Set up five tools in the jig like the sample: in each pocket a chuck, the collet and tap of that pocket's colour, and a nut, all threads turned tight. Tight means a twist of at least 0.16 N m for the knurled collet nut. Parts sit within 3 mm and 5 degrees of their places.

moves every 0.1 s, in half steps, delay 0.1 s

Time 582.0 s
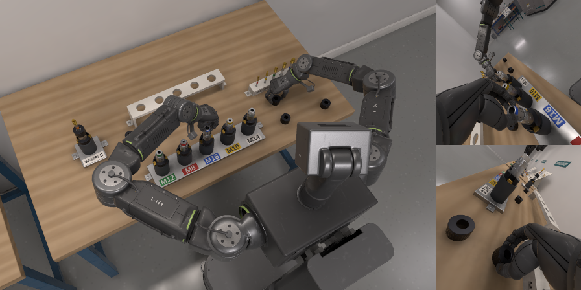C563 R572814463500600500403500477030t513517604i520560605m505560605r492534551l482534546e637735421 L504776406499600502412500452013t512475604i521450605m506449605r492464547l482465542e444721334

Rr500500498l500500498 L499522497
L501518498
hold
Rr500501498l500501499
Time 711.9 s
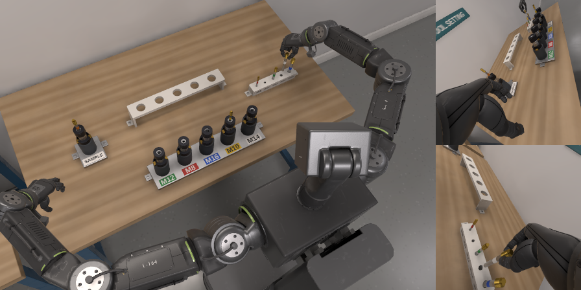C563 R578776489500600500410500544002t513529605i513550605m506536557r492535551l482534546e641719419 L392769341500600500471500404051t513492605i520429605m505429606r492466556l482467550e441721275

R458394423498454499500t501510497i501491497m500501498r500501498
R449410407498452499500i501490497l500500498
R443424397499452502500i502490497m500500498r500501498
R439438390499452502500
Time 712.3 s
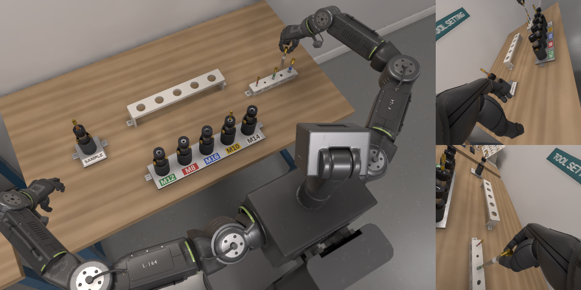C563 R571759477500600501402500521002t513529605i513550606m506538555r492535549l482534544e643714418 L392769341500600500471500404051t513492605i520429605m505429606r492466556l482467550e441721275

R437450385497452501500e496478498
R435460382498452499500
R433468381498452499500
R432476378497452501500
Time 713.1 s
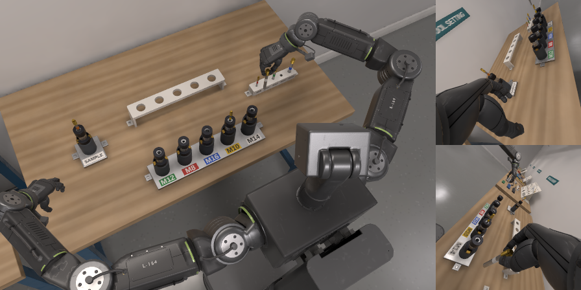C563 R549748440500600501405500469002t513529605i514550606m506537554r492536548l482534544e637709420 L392769341500600500471500404051t513492605i520429605m505429606r492466556l482467550e441721275

R458520420497468501500
R476526450499480502500
R490524475
R499518488
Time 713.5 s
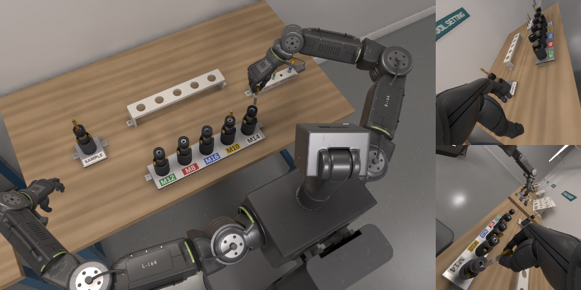C563 R542752428500600500412500453002t513529605i514550606m506537554r492536548l482534544e633710422 L392769341500600500471500404051t513492605i520429605m505429606r492466556l482467550e441721275

Rt502510497i501490497
R502504496
hold
R503500499
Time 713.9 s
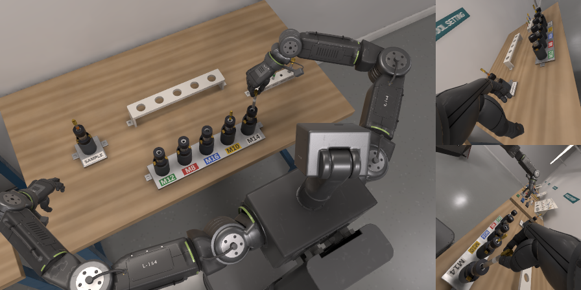C563 R542754427500600500412500453002t513529605i513550606m506537554r492536548l482534544e633711422 L392769341500600500471500404051t513492605i520429605m505429606r492466556l482467550e441721275

hold
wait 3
R504498500
hold
hold
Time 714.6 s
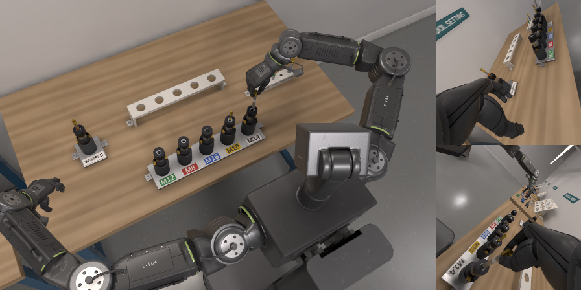C563 R542754428500600500412500453002t514529605i513550606m506537554r492536548l482534544e634711422 L392769341500600500471500404051t513492605i520429605m505429606r492466556l482467550e441721275

hold
R503506499
R500512500
R500516500
R503518499
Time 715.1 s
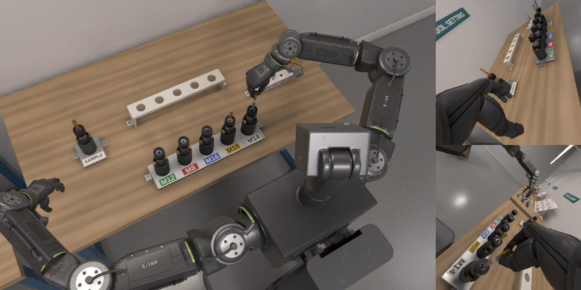C563 R542755428500600500412500453002t514529605i513550606m506537554r492536548l482534544e633712422 L392769341500600500471500404051t513492605i520429605m505429606r492466556l482467550e441721275

R503516499
R503512499
R503508499
R503506499
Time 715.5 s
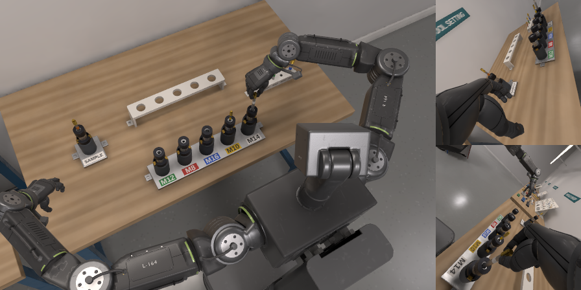C563 R542758428500600500412500453002t514529605i513550606m506537554r492536548l482534544e633713422 L392769341500600500471500404051t513492605i520429605m505429606r492466556l482467550e441721275

hold
hold
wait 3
R505504498
R505508498
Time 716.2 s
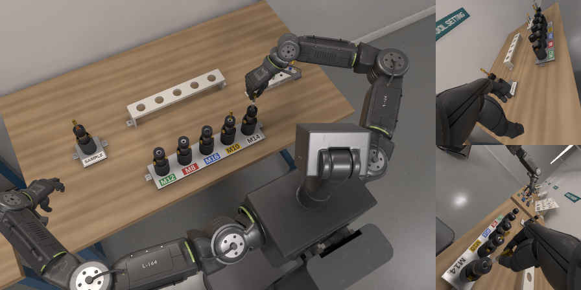C563 R542758428500600500412500453002t514529605i513550606m506537554r492536548l482534544e633713422 L392769341500600500471500404051t513492605i520429605m505429606r492466556l482467550e441721275

R505516498e497500501
R505520498
R507522499
R509524500
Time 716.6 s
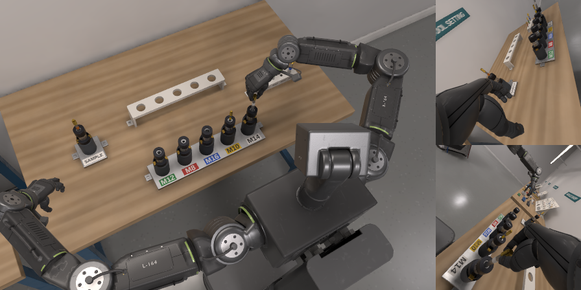C563 R542761428500600500412500453002t514529605i513550606m506537554r492536548l482534544e634714422 L392769341500600500471500404051t513492605i520429605m505429606r492466556l482467550e441721275

R507524499
R506524501
R504518500
R504514500
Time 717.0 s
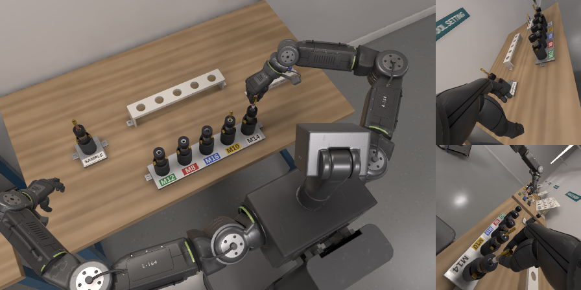C563 R543765428500600500412500453002t514529605i513550606m506537554r492536548l482534544e634715422 L392769341500600500471500404051t513492605i520429605m505429606r492466556l482467550e441721275

hold
hold
hold
hold
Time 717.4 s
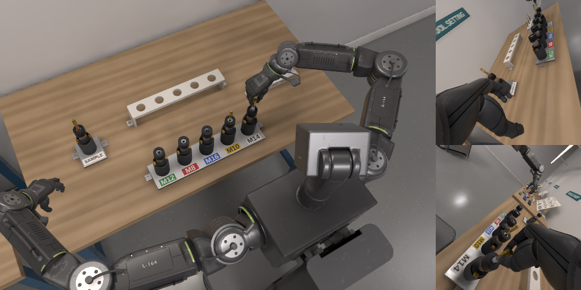C563 R543766428500600500412500453002t514529605i513550606m506537554r492536548l482534544e634716422 L392769341500600500471500404051t513492605i520429605m505429606r492466556l482467550e441721275

R503500499500498500500t500507498i501492498
Rt500502499i500497499
R503498499t500499500i500501500
R503492499500500500500t500499500
R503470499t500499500i500502500
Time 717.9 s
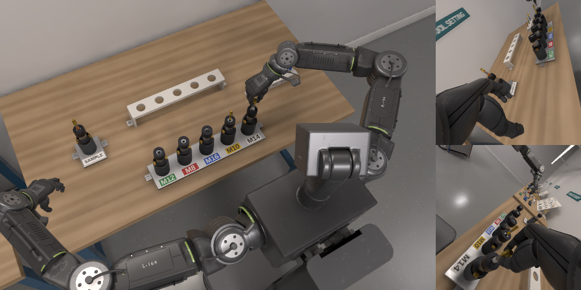C563 R543766428500600500412500452004t513528605i513552606m506537554r492536548l482534544e634716422 L392769341500600500471500404051t513492605i520429605m505429606r492466556l482467550e441721275

R504448505500502500500t500498500i500502500
R511444539500512500500t500495500i499505500m500500501r500499501l500500501
R518454579500522500500t500490499i500509499m500498503r500499504e499480497
R526476612500528500500t500490499i500509499m500499506l500499505
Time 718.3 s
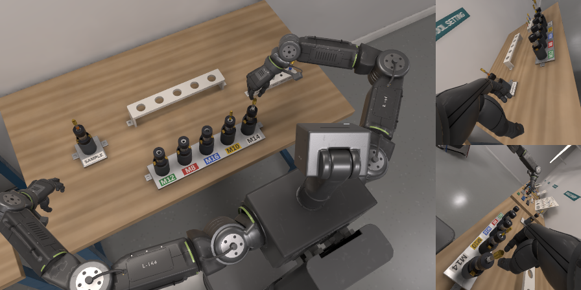C563 R544759433500600500410500457011t513523605i513557606m506537555r492535549l482534544e634713422 L392769341500600500471500404051t513492605i520429605m505429606r492466556l482467550e441721275

R530496630500532500500t499493500r500499503
R530514634502534501500m499501505r500500502l500500503
R530530634503534499500l500500501
R530548627503534499500r500500502l501500501
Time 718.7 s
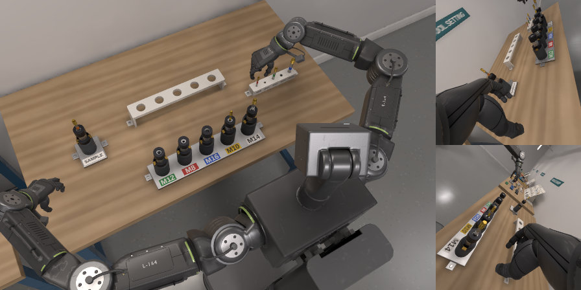C563 R548760454500600499404499474021t513516605i513563605m505537561r492535553l482534549e632714423 L392769341500600500471500404051t513492605i520429605m505429606r492466556l482467550e441721275

R529566620503534499500m500500501
R523588604503534499500e464534513
R522604585503534499500r500500501l500499501
R516604557503530499500
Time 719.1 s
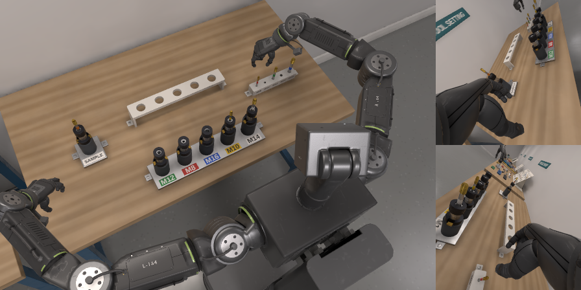C563 R552772472500600499400500492021t512516605i513563605m505536562r492534554l482533550e627720425 L392769341500600500471500404051t513492605i520429605m505429606r492466556l482467550e441721275

R511592532503524499500r500499501
R507568513
R505546503
R503526499
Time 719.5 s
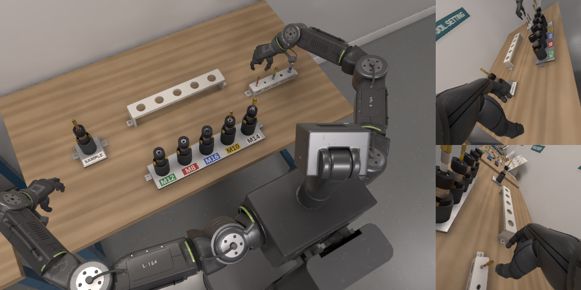C563 R553784476500600499400500502021t513516605i513563605m505536562r492534555l482532550e625725425 L392769341500600500471500404051t513492605i520429605m505429606r492466556l482467550e441721275

R503514499
hold
R503502499
hold
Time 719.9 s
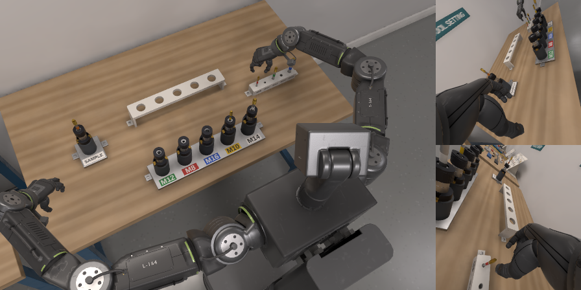C563 R553786477500600500400500502021t513516605i513563605m505536562r492534555l482532550e625726425 L392769341500600500471500404051t513492605i520429605m505429606r492466556l482467550e441721275

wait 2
R503514499t500506499i500496500
R504530497
R504546497t500506500i500496500
R504554497i500496500e489522499
